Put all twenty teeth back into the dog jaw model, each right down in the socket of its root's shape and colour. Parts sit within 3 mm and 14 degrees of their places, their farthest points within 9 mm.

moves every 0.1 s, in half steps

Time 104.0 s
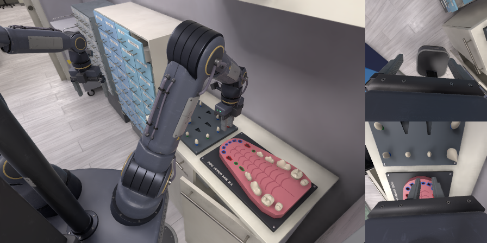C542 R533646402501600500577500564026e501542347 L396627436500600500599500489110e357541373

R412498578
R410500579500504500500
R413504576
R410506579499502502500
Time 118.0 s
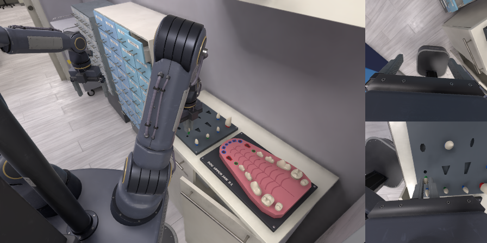C542 R498653405500600500581500558012e494540349 L396627436500600500599500489110e357541373

R561454438
R574464426
R577472422498500499500
R580480419
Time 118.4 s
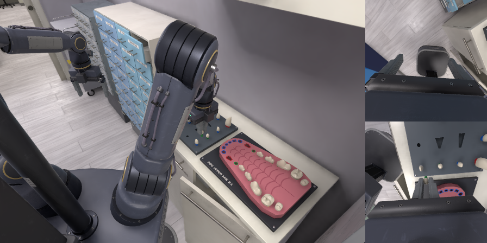C542 R512645391500600500581500558012e497538331 L396627436500600500599500489110e357541373

R580486419
R583494418
R577500422
R570508429
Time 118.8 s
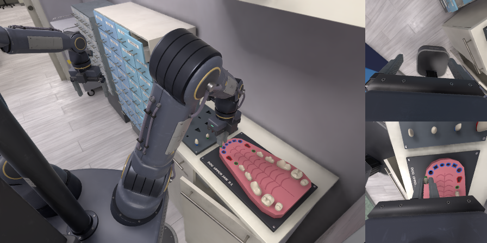C542 R529644375500600500581500558012e496538321 L396627436500600500599500489110e357541373

R561516438
R545526454
R529532470
R514530484
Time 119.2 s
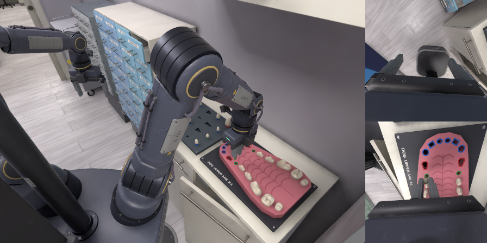C542 R539649365500600500581500558012e497538324 L396627436500600500599500489110e358541373

R504522493
R499510497
hold
hold
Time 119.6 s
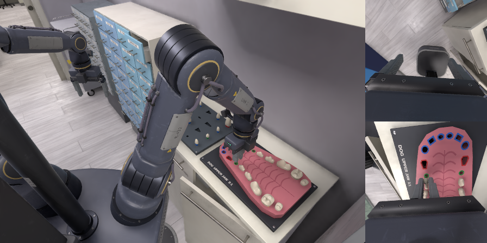C542 R540652364500600500581500558012e497538327 L396627436500600500599500489110e357541373

R500498500
hold
R500502500
R499508502
R499510502
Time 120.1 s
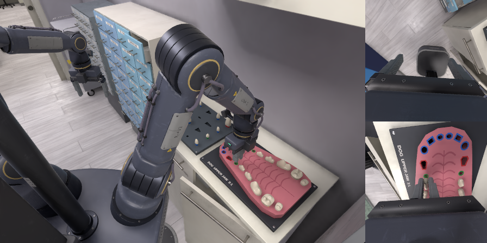C542 R540653365500600500581500558012e498539329 L396627436500600500599500489110e357541373

R498510499
R499508497
R498508499
R498510499
